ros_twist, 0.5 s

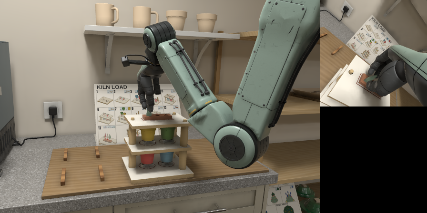R 540 -71 249, 1 -17 -99, 84 -53 10, 17, tips 19 38 148, 31 74 150, 8 75 150, -14 48 80. Base. Camera -67 548 426, 65 -73 -20, -74 -67 4

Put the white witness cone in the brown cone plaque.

twist: {linear: {x: 0.050, y: -0.058, z: 0.084}, angular: {x: 0.06, y: 0.04, z: 0.42}}
gripper: {position: 0.010}
thumb: {thumb_x: 0.001, thumb_y: 0.008, thumb_z: -0.001}
index: {index_x: -0.001, index_y: -0.004, index_z: -0.002}
middle: {middle_x: 0.000, middle_y: -0.004, middle_z: -0.001}
ring: {ring_x: 0.000, ring_y: 0.001, ring_z: -0.004}
cmd_vel: {linear: {x: 0.000, y: 0.000}, angular: {z: 0.000}}
